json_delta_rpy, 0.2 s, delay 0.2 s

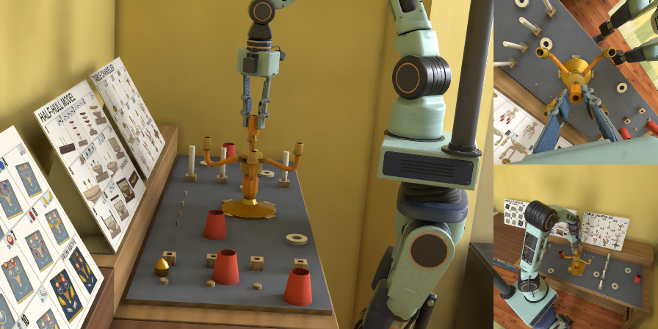R 440 13 1064, 0 0 -100, -97 25 0, 29. Base. Camera 8 1759 1418, 24 -94 -26, -96 -26 6

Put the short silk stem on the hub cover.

{"arm": {"grip": 0.16}}
